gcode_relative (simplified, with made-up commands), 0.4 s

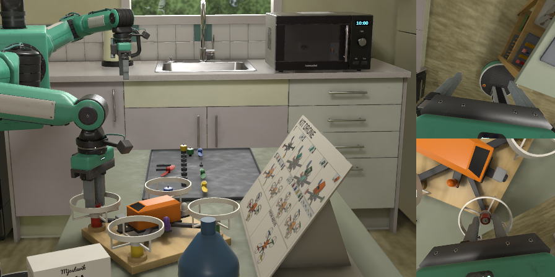R 231 -698 871, 0 0 -100, -57 -82 1, 31. L 417 276 1024, 0 0 -100, 0 -100 0, 110. Base. Camera 158 -2013 1341, 24 94 -24, 97 -25 -1

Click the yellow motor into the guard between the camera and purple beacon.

T1 G91 G1 X5.8 Y11.0 Z36.9 A0.0 B0.0 C0.0 S38.9
T2 G91 G1 X-0.3 Y0.2 Z0.0
